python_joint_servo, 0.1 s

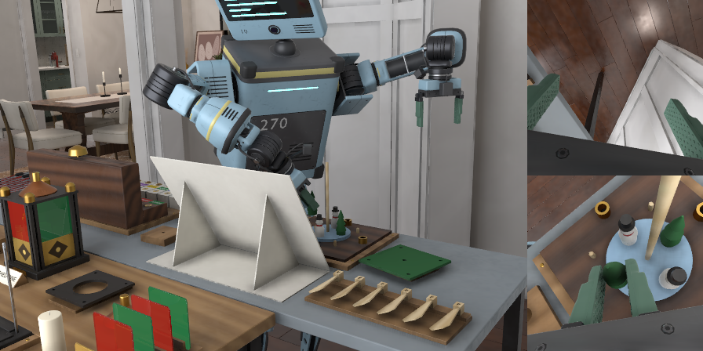R joints -52 143 50 101 138 -32 115, 488 -100 100, -3 62 -79, 100 4 0, 23. L joints 146 61 -111 109 -73 93 -140, 450 330 281, 0 0 -100, 11 99 0, 110. Torso joints 437. Base. Camera 1871 -739 551, -91 33 -24, 35 93 -4
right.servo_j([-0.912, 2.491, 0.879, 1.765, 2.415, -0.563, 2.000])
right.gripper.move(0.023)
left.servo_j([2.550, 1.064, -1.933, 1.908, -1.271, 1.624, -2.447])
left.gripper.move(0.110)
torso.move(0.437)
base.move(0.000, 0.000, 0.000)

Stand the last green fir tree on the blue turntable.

right.servo_j([-0.974, 2.523, 0.881, 1.726, 2.396, -0.516, 2.008])
right.gripper.move(0.000)
left.servo_j([2.544, 1.064, -1.935, 1.909, -1.272, 1.620, -2.446])
torso.move(0.439)
